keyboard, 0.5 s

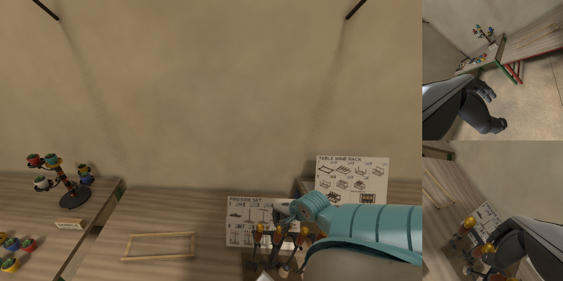R 261 631 376, 3 98 -19, -17 19 97, 19, tips 14 27 124, 21 62 126, 4 61 125. L -373 722 -299, 0 100 0, 65 0 -76, 49, tips 15 -15 124, 21 -79 126, 4 -79 125. Base. Head -41 33. Camera 1705, 0 54 84, 100 0 0

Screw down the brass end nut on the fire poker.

R> d1 w1 e32 x15
